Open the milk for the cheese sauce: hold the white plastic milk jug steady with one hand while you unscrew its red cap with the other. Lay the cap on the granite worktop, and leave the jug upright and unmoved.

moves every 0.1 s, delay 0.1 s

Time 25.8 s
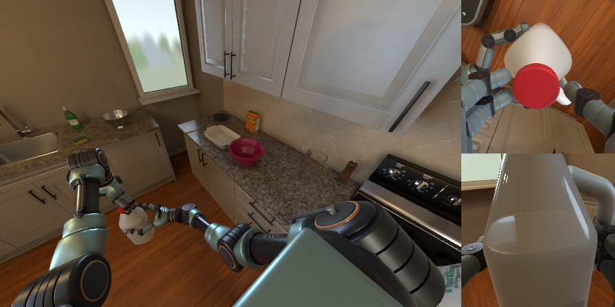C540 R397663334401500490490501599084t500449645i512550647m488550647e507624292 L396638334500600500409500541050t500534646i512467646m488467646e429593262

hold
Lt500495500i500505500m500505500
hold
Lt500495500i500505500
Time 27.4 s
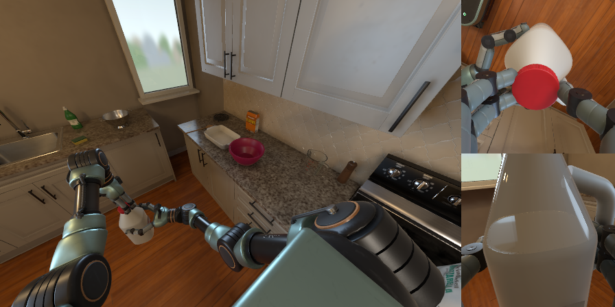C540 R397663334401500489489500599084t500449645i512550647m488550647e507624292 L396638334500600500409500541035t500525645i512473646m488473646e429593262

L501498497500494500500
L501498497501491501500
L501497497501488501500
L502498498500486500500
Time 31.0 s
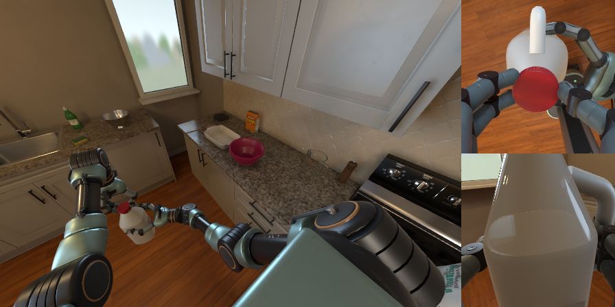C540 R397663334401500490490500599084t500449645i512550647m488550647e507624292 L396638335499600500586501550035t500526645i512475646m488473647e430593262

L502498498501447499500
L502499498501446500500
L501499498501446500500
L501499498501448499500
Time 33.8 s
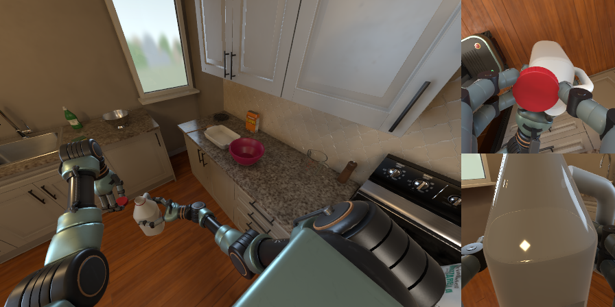C540 R410664346400500506506501600084t500449645i512550647m488550647e518630288 L396629335500600500477500597035t500526645i512475646m488473647e429590263

R537491531500515500500
R537488530500514500500
R537486529500514500500
R537484528501515500500 L499499498501503500500
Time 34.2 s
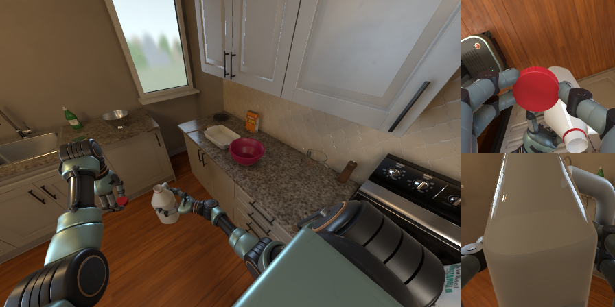C540 R426661360404501527527501596084t500449645i512550646m488550647e529635285 L396629335500600500477500597035t500526645i512475646m488473647e428590263

R537483528501515500500 L497499498502505499500
R536482526500514500500 L494499499502508499500
R537482525500515500500 L493500499503511498500
R538482525501515500500 L491500499504513497500
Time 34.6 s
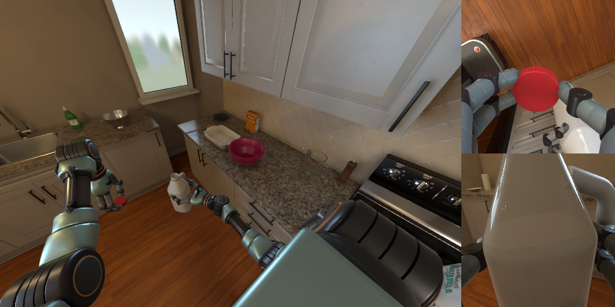C540 R442656373412502547547501588084t500449645i512550646m488550647e540636282 L393630336502600503489498599035t500526645i512475646m488473647e426589263

R538482523501515500500 L491500499504514497500
R539481523501515500500 L492499499505515498500
R539482522501515500500 L493500499505515498500
R540482522501515501500 L495500499504515498500
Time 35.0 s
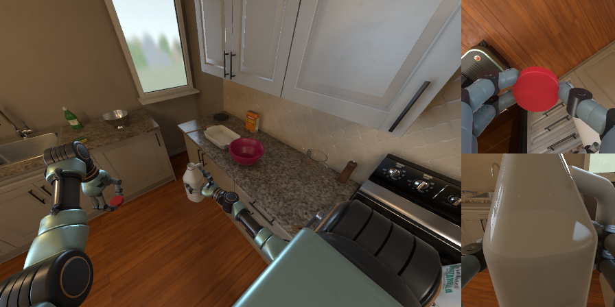C540 R457651383422503563563501578084t500449645i512550646m488550647e548637282 L390630337507600507508492599035t500526645i512475646m488473647e422588262

R542482521501516501500 L496499499504515499500
R541484520501515500500 L497498499504515499500
R542486519501515500500 L498498499504515500500
R542489518500516500500 L499497500503515500500
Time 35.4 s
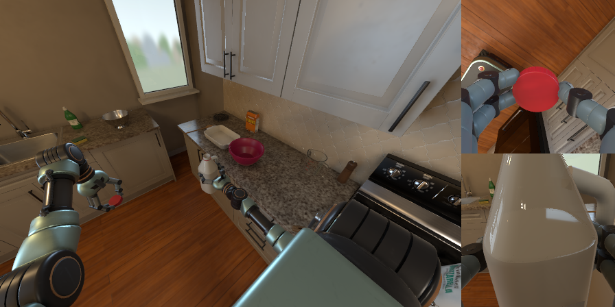C540 R475646393438502579579501562084t500449645i512550646m488550647e558635283 L388630338511599510530487595035t500526645i512475646m488473647e419587261

R541491516500515499500 L500498500503515500500
R541492515500515499500 L501498500504515500500
R543492516501516499500 L502498500504516501500
R543493514501515500500 L503498500503516501500
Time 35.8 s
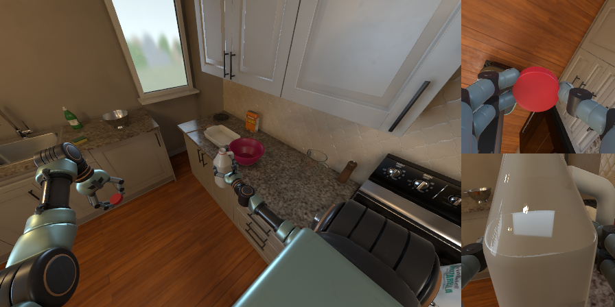C540 R496644402460504592592501540084t500449645i512550646m488550647e568632285 L388630340513598512553483583035t500526645i512475646m488473647e418584262

R544494513501515500500 L503497500503515501500
R544495513501515499500 L504497500503515501500
R544496512501515499500 L504497500503515501500
R544498511501515499500 L505498501503515501500
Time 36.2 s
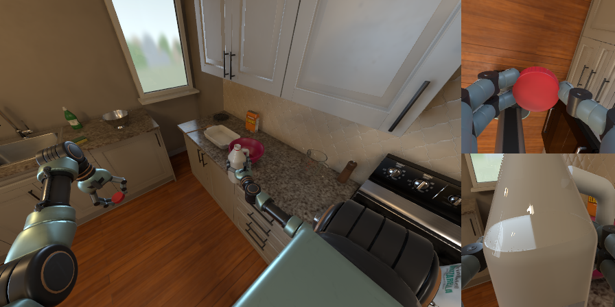C540 R515643409480503598598500520084t500449645i512550646m488550647e574629288 L389630341515598513571481568035t500526645i512475646m488473647e417582262

R544499511501515500500 L506497501503516501500
R544500510500515500500 L507497501503516502500
R544500509500515499500 L508497501503515502500
R545501508501515499500 L509497501502513502500
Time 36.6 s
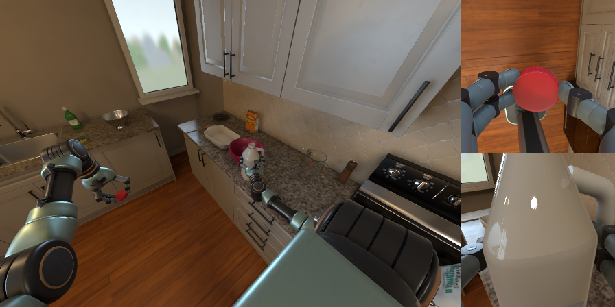C540 R535645414502504600600500498084t500449645i512550646m488550647e579626291 L392630344515598513585480549035t500526645i512475646m488473647e418580264

R545501508501515499500 L508497501502512503500
R545502507501516499500 L506498500502509503500
R544502507501516500500 L505498498501507502500
R545504505500516500500 L503498497
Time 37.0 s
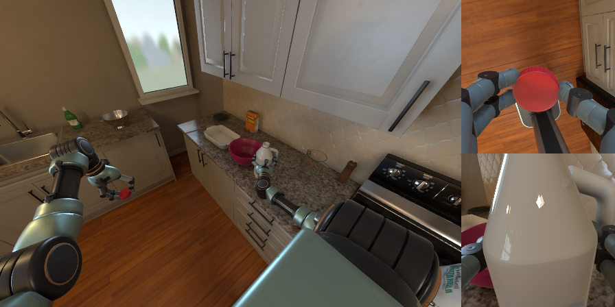C540 R555648418525503597597500475084t500449645i512550646m488550647e579624295 L395629345514598513592483535035t500526645i512475646m488473647e420579265

R542504505500516499500
R537507503501516499500
R529509501501515499500
R517512499500512500500
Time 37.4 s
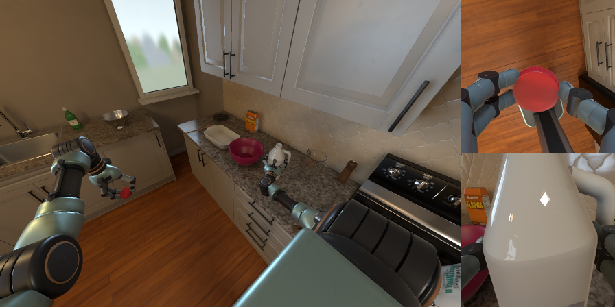C540 R572653421546502589589499454084t500449645i512550646m488550647e575624299 L395629346513598513592483535035t500526645i512475646m488473647e420578265

R506515498500509500500 Li500525490m500531487
R499516497500505500500
R498515497
R499511497
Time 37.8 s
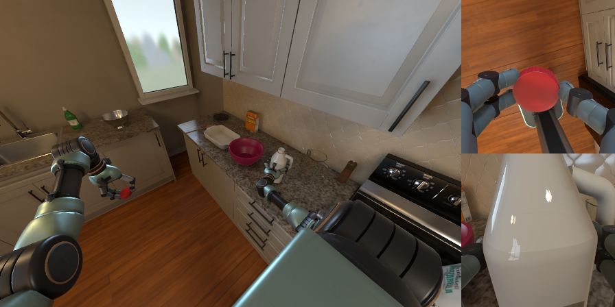C540 R574661421553503585585499447084t500449645i512550646m488550647e566626302 L395629346513598513592483535035t500526645i512475646m488473646e420578265

R499507497
R500501497
hold
hold
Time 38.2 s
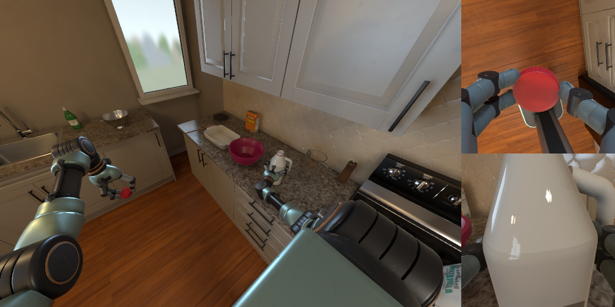C540 R574664421553502585585499447084t500449645i512550646m488550647e564626303 L395629346513598513592483535035t500526645i512475646m488473646e420579265

hold
hold
hold
L499498495
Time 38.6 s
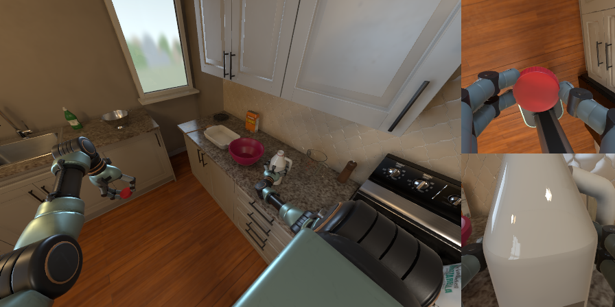C540 R574664421553503585585500447084t500449645i512550646m488550647e564626303 L395629346513598513592483535035t500526645i512475646m488473646e420578265

hold
L499499495
hold
hold
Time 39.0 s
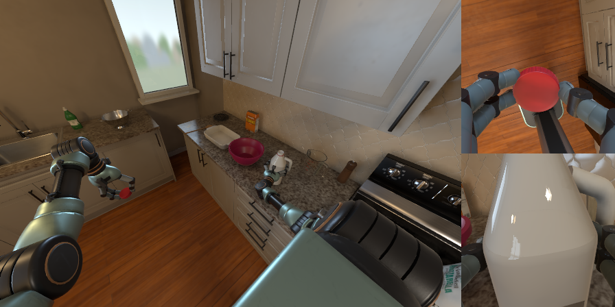C540 R574664421553503585585500447084t500449645i512550646m488550647e564626303 L395629345513598513592483535035t500526645i512475646m488473646e420579265

hold
R499498498t500522499i500482500m500483499
Rt500502500i500498500m500498500
Rt500499500i500501500m500501500
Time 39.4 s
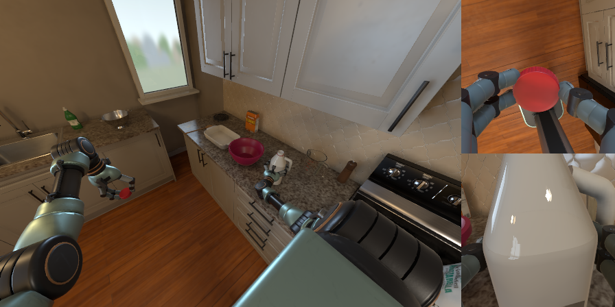C540 R574664421553502585585500447086t500448645i512551647m488551647e564626304 L395629346513598513592483535035t500526645i512475646m488473646e420579265

Rt500498500i500502500m500502500
Rt500497500i500502500m500502500
Rt500493500i500505500m500505500
Rt500486499i500512500m500513500
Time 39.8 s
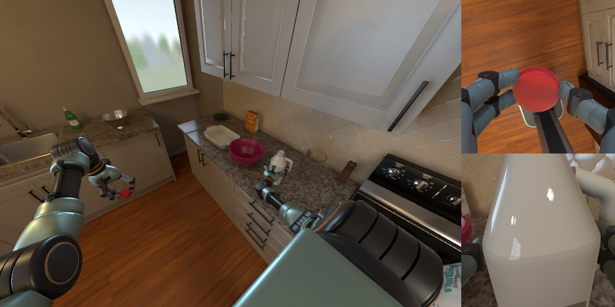C540 R574664422553502585585499447095t500444645i512555646m488555646e564626304 L395629346513598513592483535035t500526645i512475646m488473646e420579265

Rt500490500i500513500m500513500
Rt500495500i500506500m500506500
hold
Rm500498500
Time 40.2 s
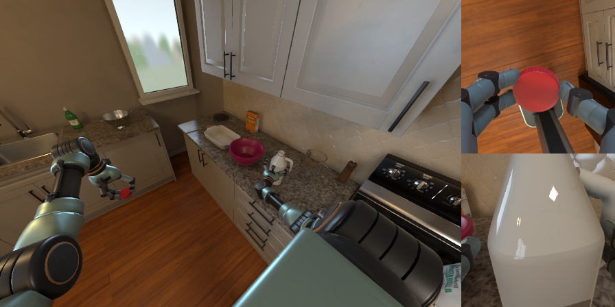C540 R574664422553502585585499447113t500434645i512564647m488565647e564626304 L395629346514598513592483535035t500526645i512475646m488473646e420579265

Rt500501500
R501499498
L500499497
hold
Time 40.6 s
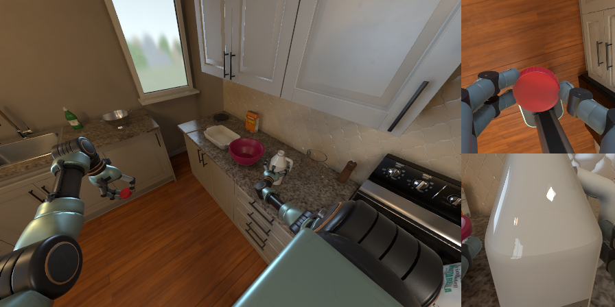C540 R574664422553502584585499447111t500435645i512563647m488564647e564626304 L395629346514598513592483535035t500526645i512475646m488473646e420579266

hold
R498497495
R494495488
R489492480
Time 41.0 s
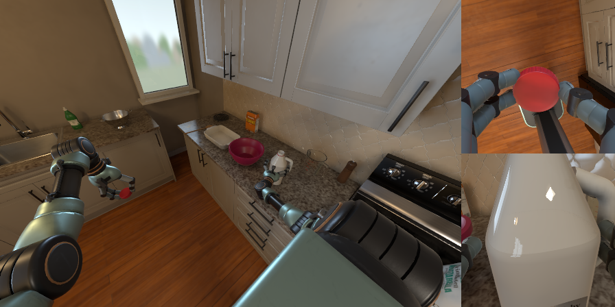C540 R573664419553503585585499447112t500435645i512564647m488564647e565627302 L395629346513598513592483535035t500526645i512475646m488473646e420579265

R485490474i500499500
R481488469501498499500
R477487462501495496500
R472487462501488494500
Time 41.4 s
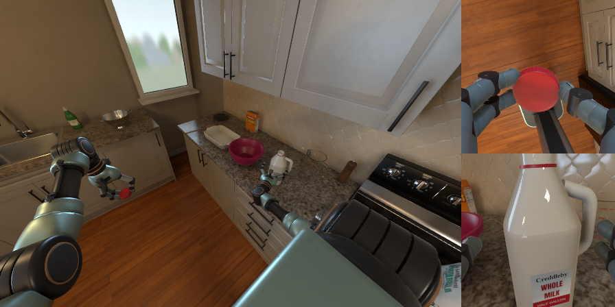C540 R564660407550501586586497450111t500435645i512563647m488564647e571630291 L395629346514598513592483535035t500526645i512475646m488473646e420579265

R464489467501479492500
R457490475501474492500
R450492481500472493500
R447492486500472494500
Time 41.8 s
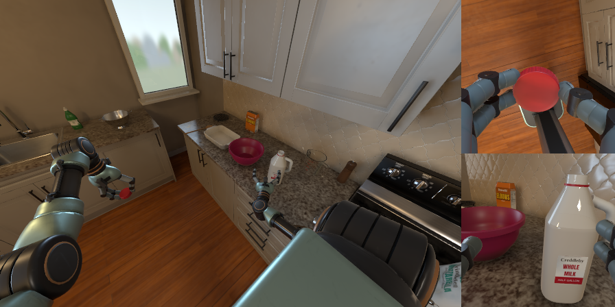C540 R545656396518498598598488482111t500435645i512563647m488564647e578629278 L395629346513598513592483535035t500526645i512475646m488473646e420578266

R447493489499473495500
R445493489498474495500
R445493490498475495500
R446493490499475495500
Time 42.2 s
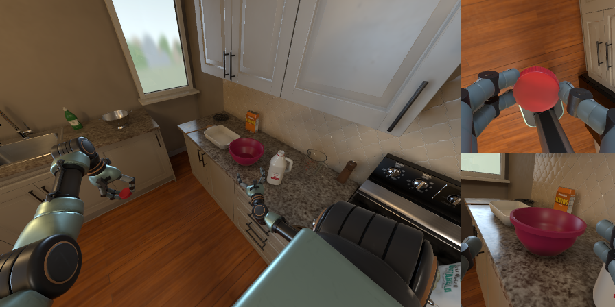C540 R522653392481500598596480518111t500435645i512563647m488564647e580629275 L395629346513598513592483535035t500526645i512475646m488473646e420578266

R446492490499475495500
R445491490499475495500
R445490489499475495500
R445490488499475494500
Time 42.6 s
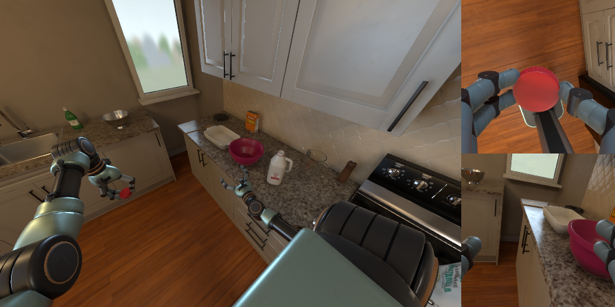C540 R498650388449504586583474550111t500435645i512563647m488564647e577630277 L395629346513598513592483535035t500526645i512475646m488473646e420578266

R445489488498475494500
R445488487498475494500
R447489486498476494500
R448488485498476494500
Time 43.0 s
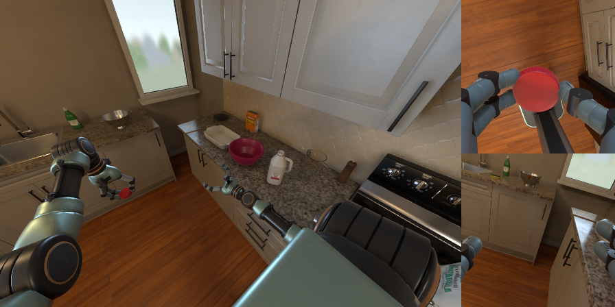C540 R475646382423511563558470575111t500435645i512563647m488564647e569632283 L395629346513598513592483535035t500526645i512475646m488473646e420579266

R448486484498475494500
R448485482498475493500
R449483481498475493500
R449481479498475492500
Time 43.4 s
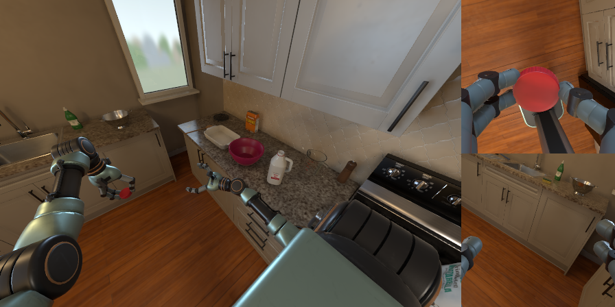C540 R452640374408519533525468591111t500435645i512563647m488564647e555633292 L395629346513598513592483535035t500526645i512475646m488473646e420579266

R451480477498475492500
R452479476498475492500
R454478474498475491500
R458477474498477491500
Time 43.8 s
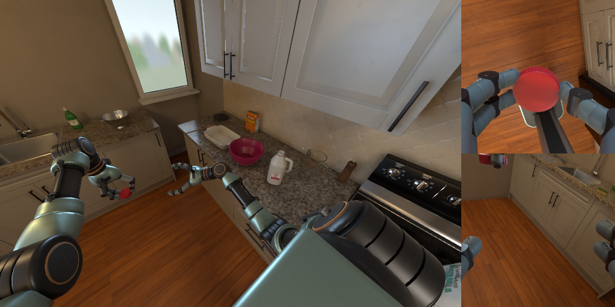C540 R432633364405531498488469594111t500435645i512563647m488564647e534629302 L395629346513598513592483535035t500526645i512475646m488473646e420579265

R463477475498479491500
R471481478498483492500
R479485481499487494500
R488490487500491496500
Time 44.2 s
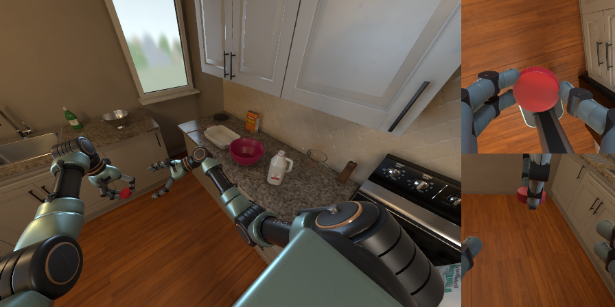C540 R420626355412540475463474589111t500435645i512563647m488564647e520623307 L395629346514598513592483535035t500526645i512475646m488473646e421579265

R496494494
R500497498500499499500
hold
hold
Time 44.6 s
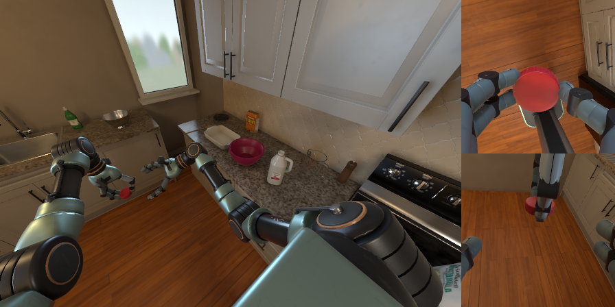C540 R417624353415543470457475587111t500435645i512563647m488564647e514619309 L395629346514598513592483535035t500526645i512475646m488473646e421579265

hold
hold
R499500499
R499501499 Lt500468487i500524491m500531486
hold
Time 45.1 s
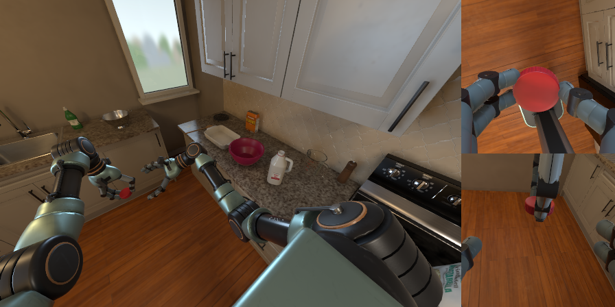C540 R417625353415543470457475587111t500435645i512563647m488564647e514619309 L395629346514598513592483535035t500526645i512475646m488473646e421579265

hold
R497499497t500502500i500499500m500499500
R492500495t500510500i500490500m500491500
R487500494t500512500i500488500m500489500
